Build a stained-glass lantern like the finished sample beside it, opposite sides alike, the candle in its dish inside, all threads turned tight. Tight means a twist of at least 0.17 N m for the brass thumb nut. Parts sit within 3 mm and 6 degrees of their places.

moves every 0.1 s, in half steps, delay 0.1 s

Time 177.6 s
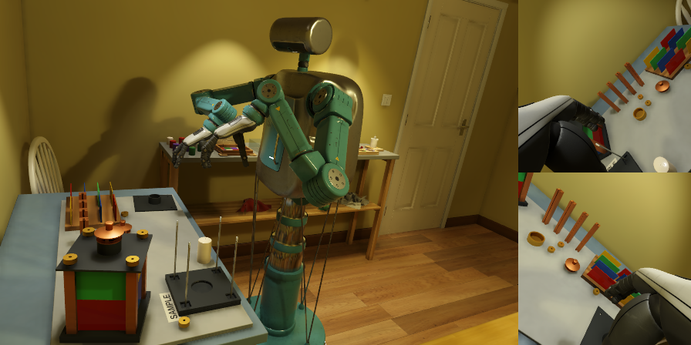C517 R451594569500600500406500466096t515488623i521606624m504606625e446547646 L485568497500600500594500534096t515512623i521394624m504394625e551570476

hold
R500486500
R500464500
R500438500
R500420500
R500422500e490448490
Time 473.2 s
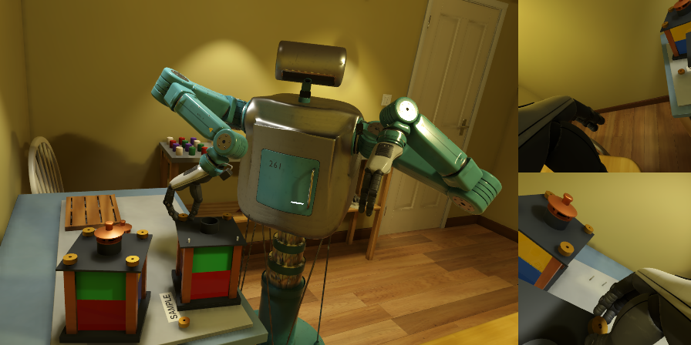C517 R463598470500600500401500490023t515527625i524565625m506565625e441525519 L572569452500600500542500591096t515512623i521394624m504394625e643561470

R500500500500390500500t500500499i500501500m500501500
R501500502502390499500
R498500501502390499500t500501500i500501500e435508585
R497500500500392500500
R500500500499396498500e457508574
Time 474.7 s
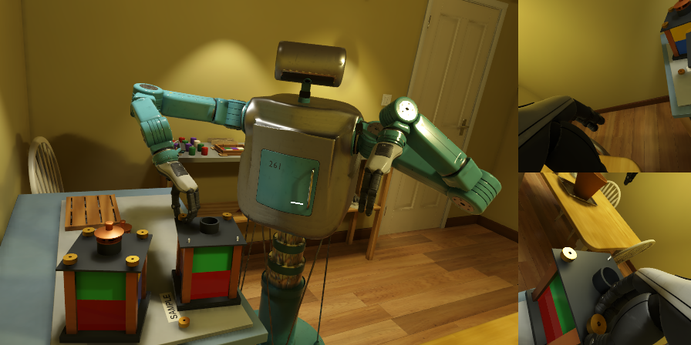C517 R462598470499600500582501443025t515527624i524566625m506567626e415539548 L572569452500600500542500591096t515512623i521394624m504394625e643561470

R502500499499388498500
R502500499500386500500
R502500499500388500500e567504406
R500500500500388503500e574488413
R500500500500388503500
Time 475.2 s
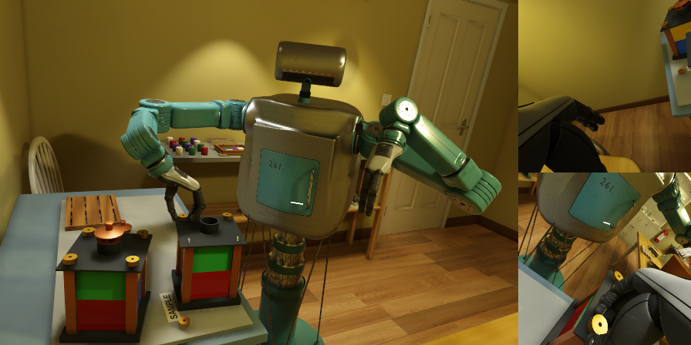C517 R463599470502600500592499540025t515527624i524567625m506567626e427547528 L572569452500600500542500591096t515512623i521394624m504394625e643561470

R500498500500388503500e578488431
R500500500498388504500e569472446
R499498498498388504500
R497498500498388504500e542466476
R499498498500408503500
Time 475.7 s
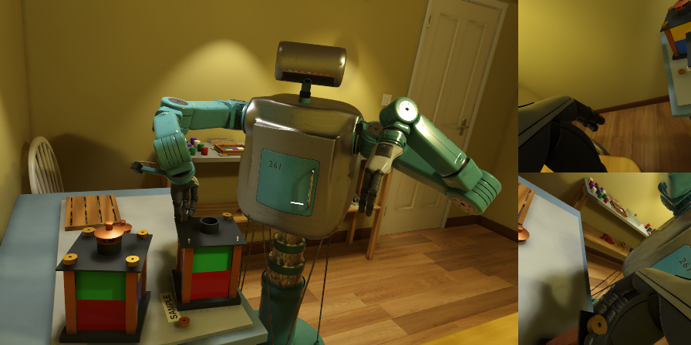C517 R463599470502600500513500599025t516527625i524567625m506567626e445543512 L572569452500600500542500591096t515512623i521394624m504394625e643561470

R497498500500452503500
hold
hold
R499500498500500500500
R502500499
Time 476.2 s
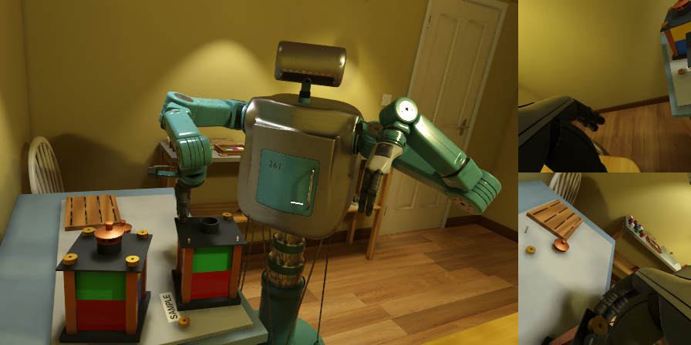C517 R462598470500600500482500598025t516527625i524567625m506567626e449539511 L572569452500600500542500591096t515512623i521394624m504394625e643561470

hold
hold
R500500500500516500500t500503500i500499501m500497500
R500500500500536500500t500506500i500496501m500494500e497502503
R498500501500568500500
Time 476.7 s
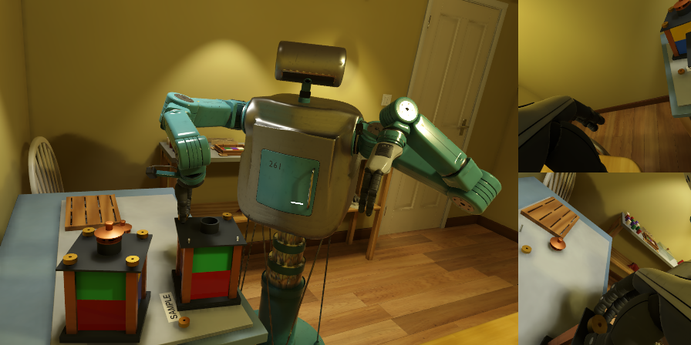C517 R463598470500600500490500599023t516528625i524566626m506565626e449540511 L572569452500600500542500591096t515512623i521394624m504394625e643561470

R497500500498596501500t500502499i500499499m500499499
R497502500500608500500t501505498i500498498m500498498e453510531
R498500501500610500500t502509497i499497498m500496497
R500500500500612500500t502510497i499496499m500495498e429496559
R500500500499612498500
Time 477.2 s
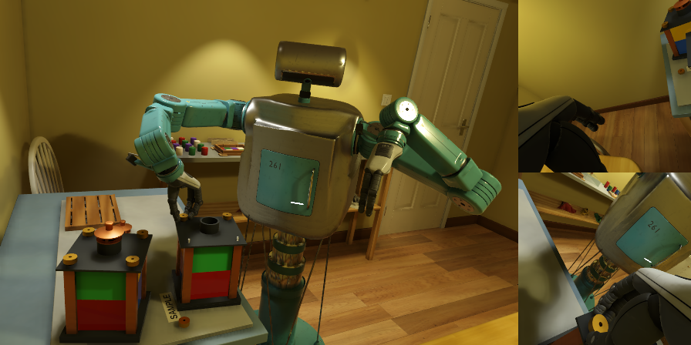C517 R463599470499600500571501570018t515530624i524564625m506563625e439542516 L572569452500600500542500591096t515512623i521394624m504394625e643561470

R500498500499612498500e424492584
R500498500499612498500e430484588
R500498500499612498500
R500498500499610498500e455470584
R500498500499600498500
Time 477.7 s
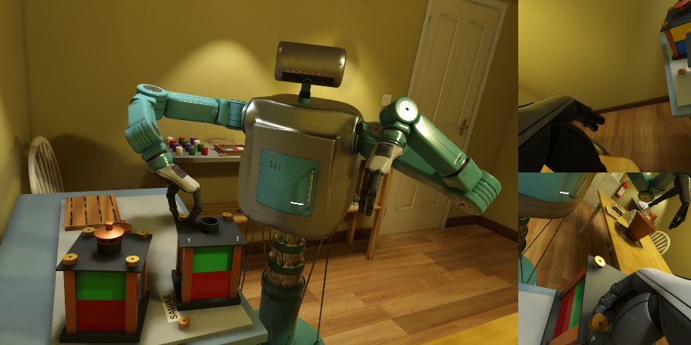C517 R462599470499600500597501475018t516531624i524564625m507563625e421539537 L572569452500600500542500591096t515512623i521394624m504394625e643562470

R500498500499592498500e488446549 Le500502500
R502500499499580498500
R502498499499566498500
R502498499500556500500
R502498499500552500500
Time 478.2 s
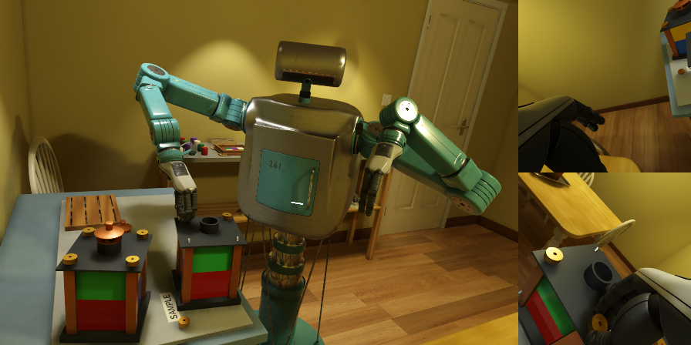C517 R462599470500600500554500416018t516530624i524564625m507563625e418525549 L572569452500600500542500591096t515512623i521394624m504394625e643562470

R500500500500554500500e521460493
R501500502502560499500e497506500
R500500500502566499500e483538498
R499498498500570500500e485544489
R499498498498584501500
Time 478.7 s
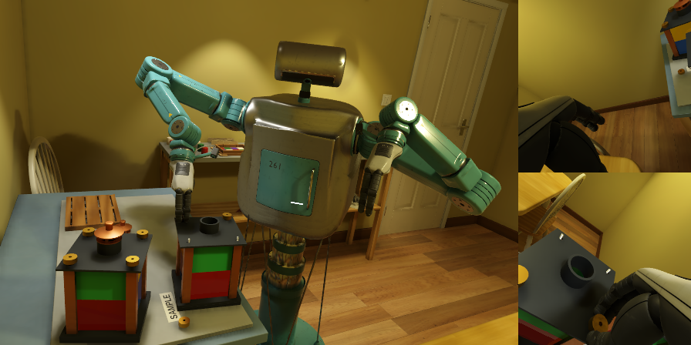C517 R463599470500600501504501400018t515531624i523564625m507563625e421520548 L572569452500600500542500591096t515512623i521394624m504394625e643562470

R499500498498600501500
R500498497500610500500
R499498498500612500500e561492416
R499500498500614500500
R499498498498614501500e568502426
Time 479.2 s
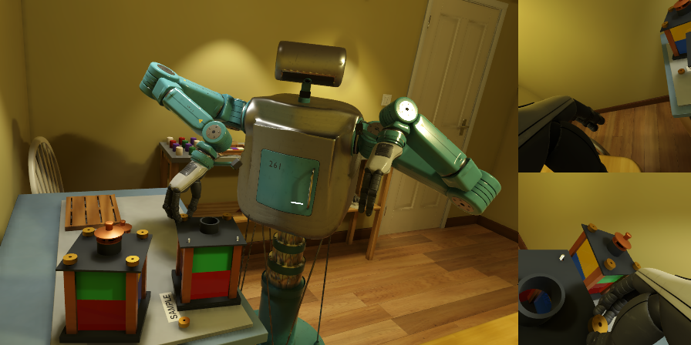C517 R463599470500600500422500438019t514530624i523563625m507563625e429523532 L572569452500600500542500591096t515512623i521394624m504394625e643562470

R499498498501612502500e567504434
R499500498503612500500
R499500498500614500500t505510498e551522452
R499500498500610500500
R500500497500576500500
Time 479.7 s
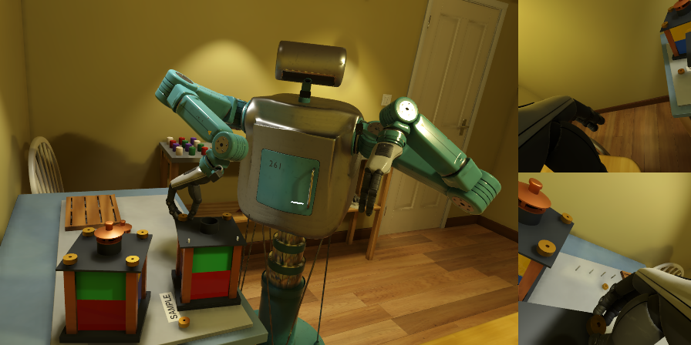C517 R463598470500600500406500535018t512530624i523563625m507562624e445526516 L573569452500600500542500591096t515512623i521394624m504394625e643562470

R500502500502532499500
Rt506510497m499495498
hold
Rt505509498i500497499m500496499
R497500500500488500500t502503500i500499500m500499500
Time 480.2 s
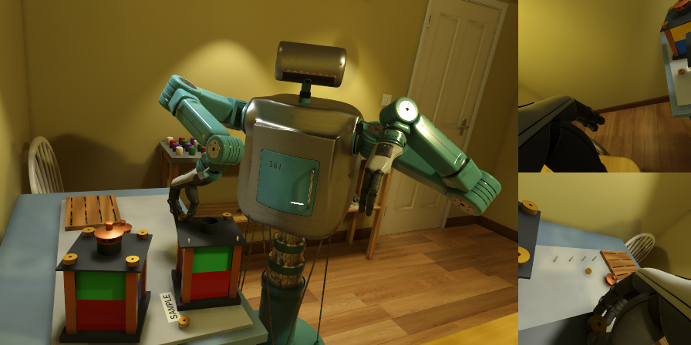C517 R463598470500600501417500556018t514530624i524564625m506562624e448529513 L572569452500600500542500591096t515512623i521394624m504394625e643562470

R497500500500472500500t499499500i499500500m501501500
R497500497499440498500t499499500i500501500m500502500
R499502498499408498500t499498500i500502500m500503500e467470532
R498502501500392500500t500498500m500503500
R500500503500388500500
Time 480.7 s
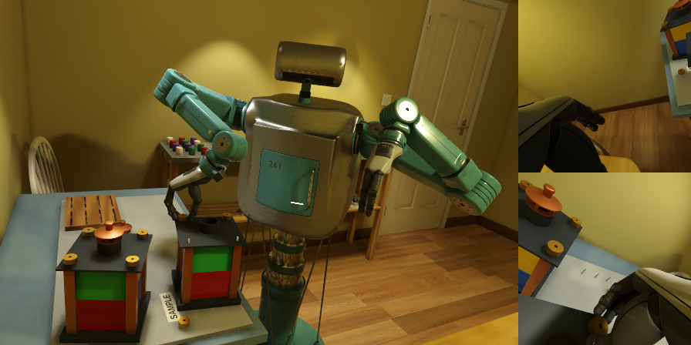C517 R463599470500600500400500507023t513527624i524565625m506565625e444525517 L572569452500600500542500591096t515512623i521394624m504394625e643562470

R500500500500388500500e444478561
R500500500500388500500i500501500m500501500
R500498500500388500500t501500500
R500498500500392500500i500501500e438504582
R498498501500426500500i500501500m500501500
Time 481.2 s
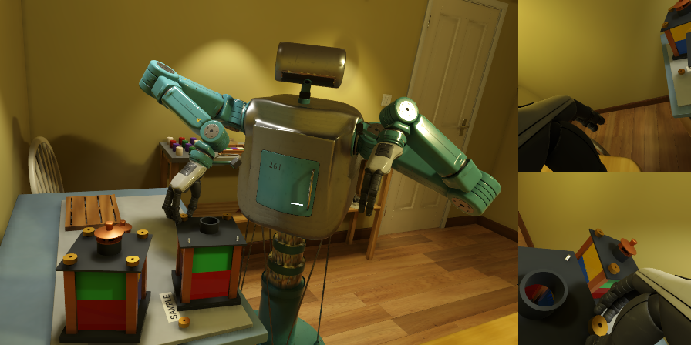C517 R463599470499600500444500417026t514526624i524567625m506567625e428522534 L572569452500600500542500591096t515512623i521394624m504394625e643562470

R500500500499470498500
Rt501500500
hold
Rt501501500i500499500m500499500
Rt500504500i500496500m500493500
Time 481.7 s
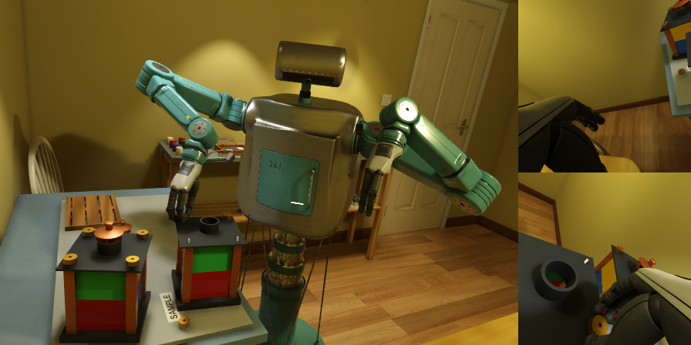C517 R463598470500600499465499406027t515526624i524567625m506568625e423522541 L572569452500600500542500591096t515512623i521394624m504394625e643562470

R502502499m500491500
Rt500504500i500495500m500496500
Rt500499500i500495500m500501500
Ri500495500
Rt501509498i499497499m500494498
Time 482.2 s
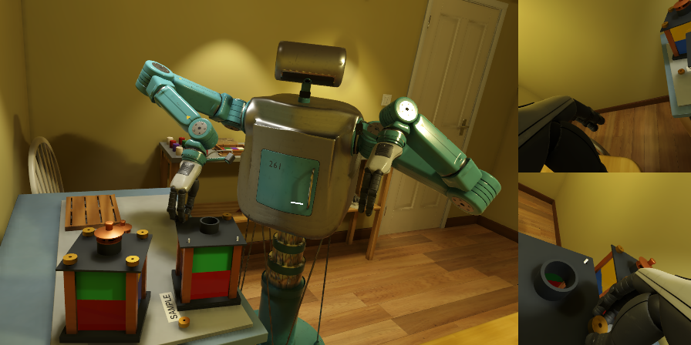C517 R463599470500600499464499407020t515528624i524562626m507564625e423522541 L572569452500600500542500591096t515512623i521394624m504394625e643562470

Rt502520494i499493497m499489496
Rt502523493i498491496m499488496
hold
Ri498490497
hold
R500500500500508500500m500489495
R500500500500520500500
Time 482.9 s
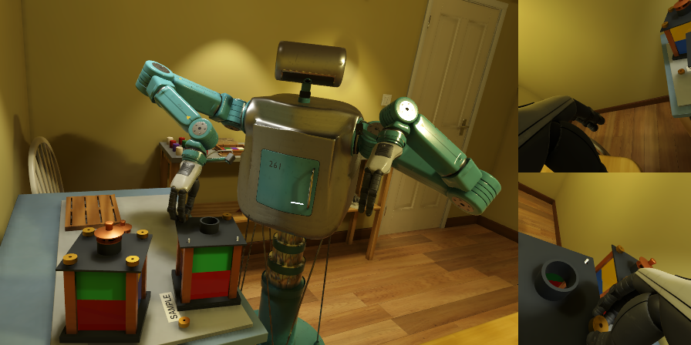C517 R463599470500600499464500407016t514530624i524561625m506562625e423522541 L572569452500600500542500591096t515512623i521394624m504394625e643562470

R500500500500526500500
R500500500500528500500t504522492m499488495
R500500500501528502500t505525491i498489496m499486494
R498500501500528500500t506528489i498488495m499484493
R498500501500526500500t506529488i498487495m499484492
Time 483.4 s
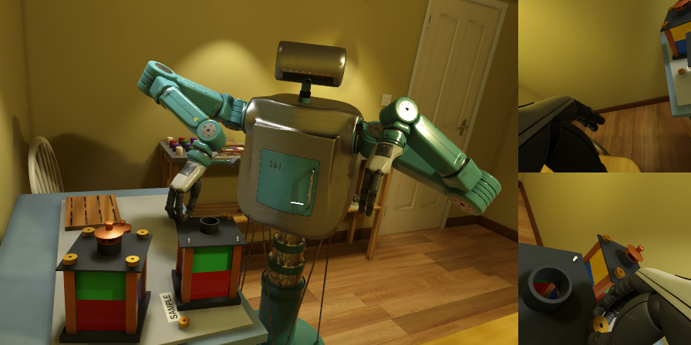C517 R463599470499600500443500418016t512531624i524560625m506562625e426522536 L572569452500600500542500591096t515512623i521394624m504394625e643562470

R498500501500526500500t507529488e521494478
R500500500502528499500
R499500498502528499500
R500500500500522500500
R500500500500514500500
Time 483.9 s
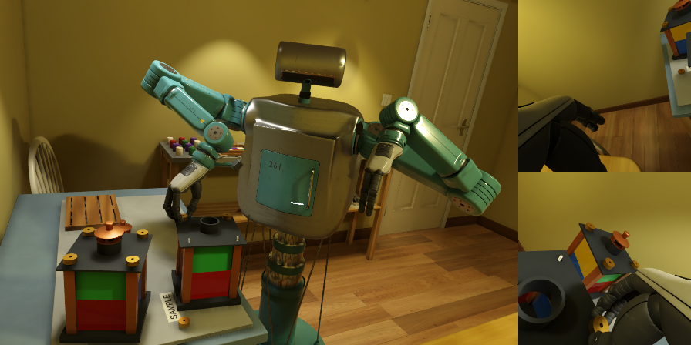C517 R463599470500600500425500434015t512531624i525560625m506562625e430521531 L572569452500600500542500591096t515512623i521394624m504394625e643562470

R498500501500510500500
R498500501500510500500
R500500500500510500500t509529488m499483492
R500500500500510500500
R500500500500510500500
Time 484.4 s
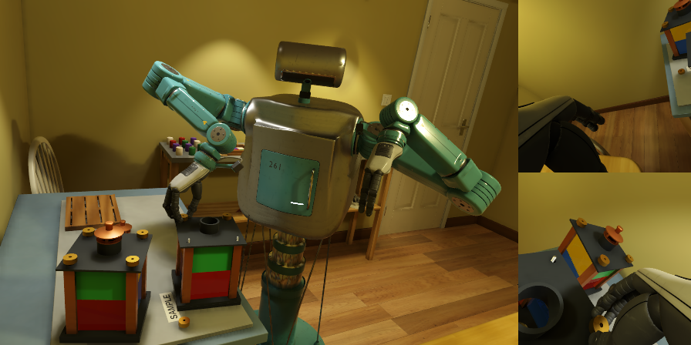C517 R463599470500600500419500441015t512531624i525560625m505562625e432522529 L572569452500600500542500591096t515512623i521394624m504394625e643562470

R500500500500510500500
R499500498500510500500
R499500498500510500500
R499500498500508500500t509529488i496486494m501485493
R499500498500510500500
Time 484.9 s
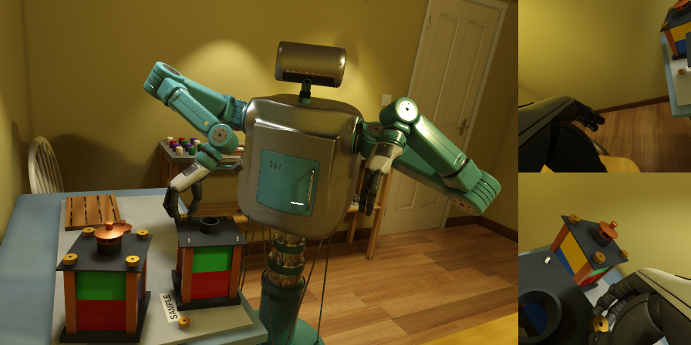C517 R463599470500600500414500448014t512531624i525560625m504561625e433522527 L572569452500600500542500591096t515512623i521394624m504394625e643562470

R499500498500516500500
R500500500500522500500
R500500500500518500500
hold
Rt511529488
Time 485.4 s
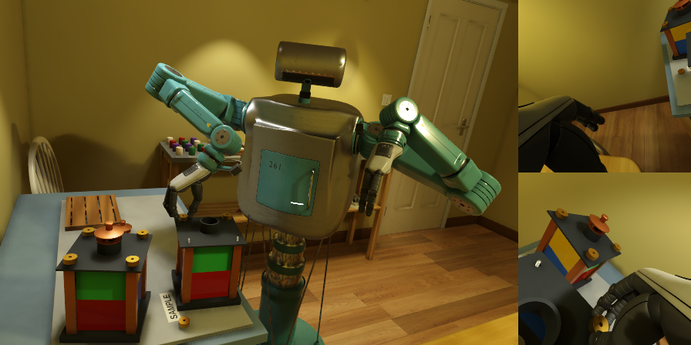C517 R463599470500600500408500460015t512531624i525560625m505561625e435523525 L572569452500600500542500591096t515512623i521394624m504394625e643562470

hold
R499500498500502500500
R499500498500510500500e512492493
R500500497500520500500e517496486
R500500500500526500500
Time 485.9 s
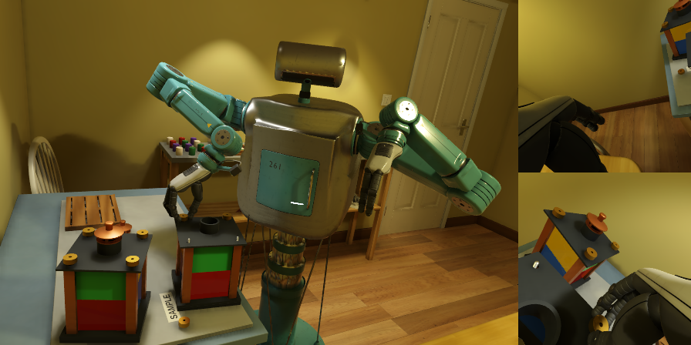C517 R463599470500600500407500464015t517531624i524560624m505561625e436522524 L572569452500600500542500591096t515512623i521394624m504394625e643562470

R500500500500528500500
R500500500500528500500t504528488i497487495
R500498500500528500500
R498500501500526500500
R501500504501526502500t497524490i497490496m501482491
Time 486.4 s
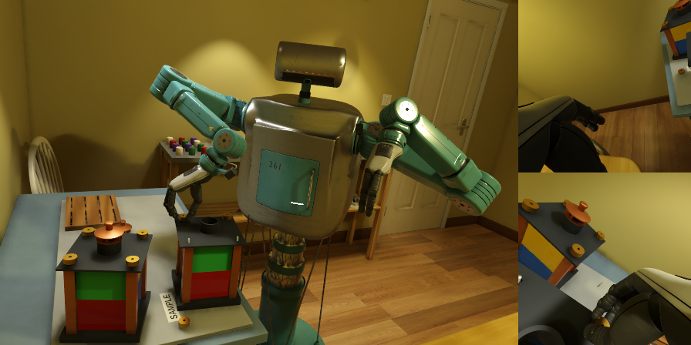C517 R463599469500600499401500488008t524536622i524556624m505562625e440523520 L572569451500600500542500591096t515512623i521394624m504394625e643562470

R504498505502518499500t493519492i498492497m501484493
Rt494514494
R506498501500500500500t495512495m498490496
Rt496509496i500491497m498491497
Rt495505498i500493498m499493497
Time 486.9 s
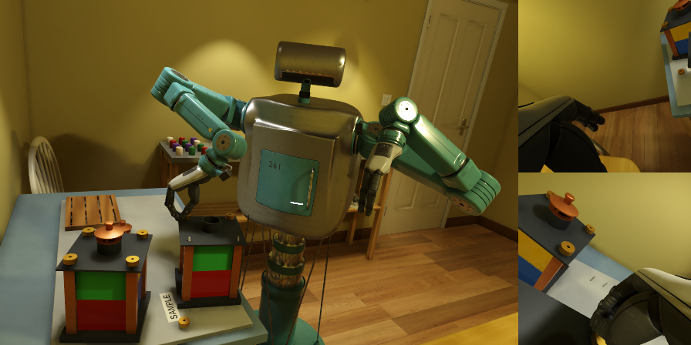C517 R462599470500600500400500499000t522547619i522556624m507555623e441524519 L572569452500600500542500591096t515512623i521394624m504394625e643562470

R500500500t494502500i500494499m499494498
R494500499t494499501i500496499m500496499
R496494501t494497502i500497500m500497500
R498488501t494496502i500498500m500499500
R501476502t494496501i500499500
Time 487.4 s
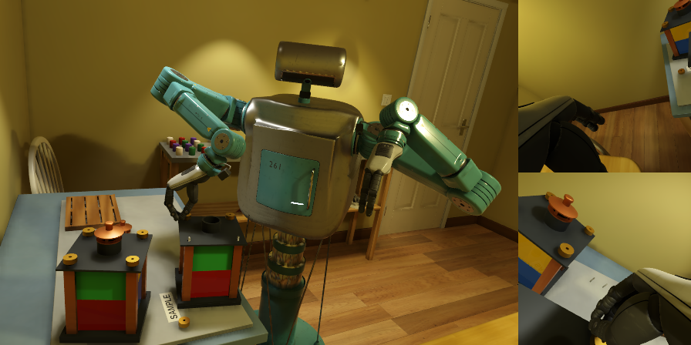C517 R461598470500600500400500499000t521544622i524555625m506553624e441524519 L572569452500600500542500591096t515512623i521394624m504394625e643562470

R501468502t495496502
R501478502t496493502i500503500m500505501
R500492500m500506502
R500498500500500500500
hold
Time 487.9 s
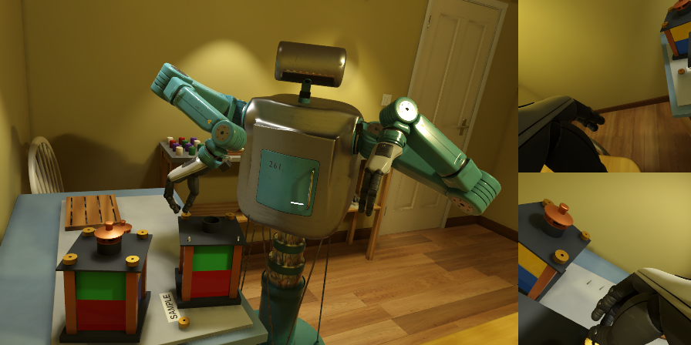C517 R461593470500600500400500498006t515536624i524557625m506557625e441522521 L572569452500600500542500591096t515512623i521394624m504394625e643562470

R500500500
R500500500t500497500i500503500m500503499
Rt500491500i500508500m500508499
R500498500t500488500i500512500m500511500
hold
R499500498
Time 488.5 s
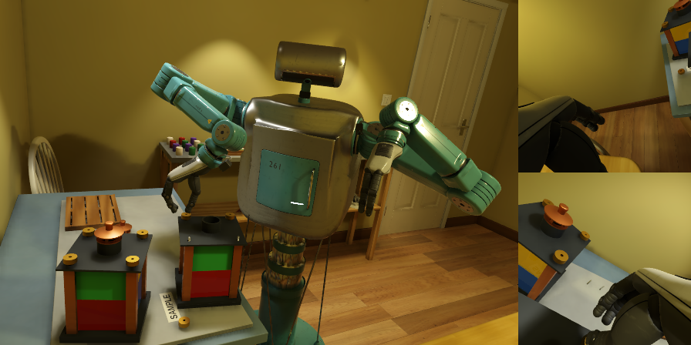C517 R461593470500600500400500499022t515528624i524565625m506566625e441522521 L572569452500600500542500591096t515512623i521394624m504394625e643562470

hold
hold
R501500502
R504500505
R508500506
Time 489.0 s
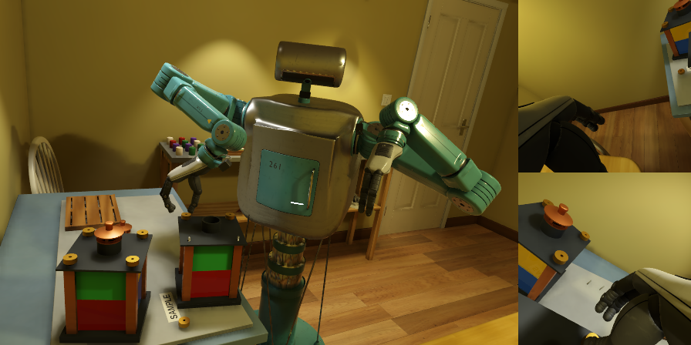C517 R461593470500600500400500499032t515523624i524570625m506570625e441522521 L572569452500600500542500591096t515512623i521394624m504394625e643562470

R508502506
R509502508
R509502508
R507504505
R504508505
